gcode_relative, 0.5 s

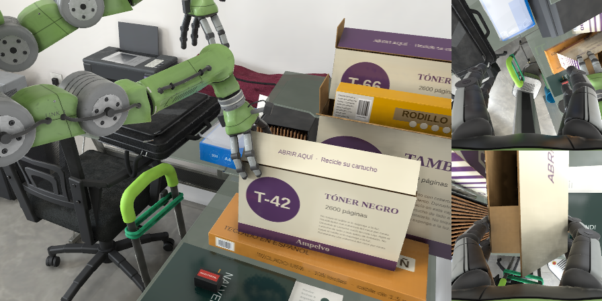R 673 -17 1000, 35 -22 -91, -67 -74 -8, 110, tips 18 -64 148, 18 62 147, -18 62 147, -18 -62 147. L 636 263 1192, 7 -4 -100, 29 -96 5, 126, tips 18 74 147, 18 -74 147, -18 -74 147, -18 74 147. Camera 274 -805 1562, 31 79 -52, 93 -37 0

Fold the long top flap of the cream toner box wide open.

T1 G91 G1 X0.0 Y0.0 Z0.0 A0.0 B0.0 C0.0 S125.5
T1 M100 (thumb) 0.0 -7.6 -1.4
T1 M100 (index) 0.0 9.0 -0.2
T1 M100 (middle) 0.0 8.9 -0.3
T1 M100 (ring) 0.0 -11.5 -0.4
